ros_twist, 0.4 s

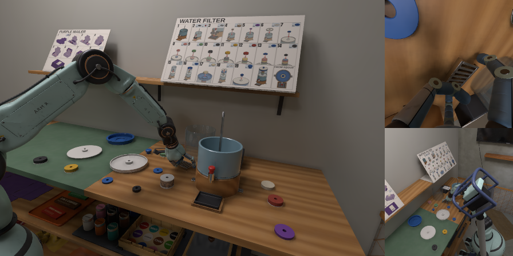R 556 -295 6, 42 -12 -90, 86 -26 43, 93, tips 0 28 101, 58 34 146, -58 34 146. Base. Camera -280 -638 484, 90 32 -29, 34 -94 5

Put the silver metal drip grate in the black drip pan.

twist: {linear: {x: 0.000, y: 0.000, z: 0.000}, angular: {x: 0.00, y: 0.00, z: 0.00}}
gripper: {position: 0.070}
thumb: {thumb_x: 0.000, thumb_y: -0.003, thumb_z: -0.007}
index: {index_x: -0.034, index_y: -0.019, index_z: 0.000}
middle: {middle_x: 0.038, middle_y: -0.023, middle_z: 0.001}
cmd_vel: {linear: {x: 0.000, y: 0.000}, angular: {z: 0.000}}
